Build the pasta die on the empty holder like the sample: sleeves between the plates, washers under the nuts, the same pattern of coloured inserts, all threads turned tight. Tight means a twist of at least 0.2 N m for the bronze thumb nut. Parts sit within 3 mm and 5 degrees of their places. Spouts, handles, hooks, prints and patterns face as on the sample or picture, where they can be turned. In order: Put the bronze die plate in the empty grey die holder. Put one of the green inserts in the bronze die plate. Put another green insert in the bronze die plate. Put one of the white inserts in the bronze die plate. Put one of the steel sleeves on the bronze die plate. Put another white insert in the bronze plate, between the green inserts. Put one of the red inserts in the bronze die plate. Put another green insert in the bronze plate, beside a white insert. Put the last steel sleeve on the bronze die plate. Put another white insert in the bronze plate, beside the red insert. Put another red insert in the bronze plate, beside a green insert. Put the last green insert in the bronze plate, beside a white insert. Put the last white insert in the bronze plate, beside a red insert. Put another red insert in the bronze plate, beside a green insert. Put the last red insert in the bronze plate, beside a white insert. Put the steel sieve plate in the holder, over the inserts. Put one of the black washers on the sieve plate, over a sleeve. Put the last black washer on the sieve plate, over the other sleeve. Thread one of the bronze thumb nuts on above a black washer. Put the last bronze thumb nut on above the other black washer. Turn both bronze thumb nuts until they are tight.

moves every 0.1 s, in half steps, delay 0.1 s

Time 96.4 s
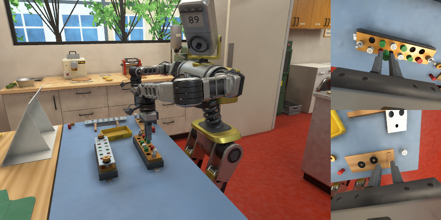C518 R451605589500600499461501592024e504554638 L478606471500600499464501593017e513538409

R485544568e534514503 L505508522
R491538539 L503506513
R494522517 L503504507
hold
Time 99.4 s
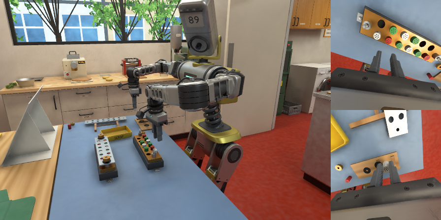C518 R450602574499600500472499596017e489546634 L490607469506600504444500583024e519540403

R515476403498498500500 L538500484504480493500
R518480402498496498500e416456445 L538502484504480493500
R518484402e415448430 L537504482505478495500
R516486401500498500500 L537506482505478495500
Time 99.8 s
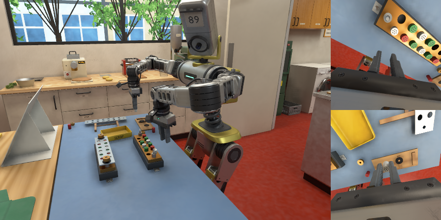C518 R453598552500600500470500595017e470536622 L499607465510599509431500573024e528541398

R516486401498496500500 L538508484506478493500
R516490399498496500500 L536512485506478493500
R516494399 L534516485505480495500
R516498399500498500500 L527520488505486497500
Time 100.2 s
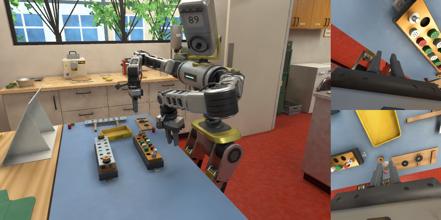C518 R457596530500600500468500595017e455529601 L507610462512598515420501560024e538543393

R516502399498496502500e460480393 L518520492502490498500
R516508401498496502500e470482395 L507512495
R515514403 L500504500
R516528407500498500500
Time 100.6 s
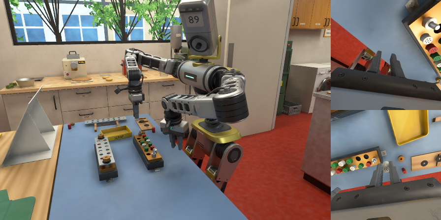C518 R460597508500600500466500594017e448526577 L509613461512598517418500557024e541545392

R515542415498496500500 L500500500
R509546443
R504540474
R499524494
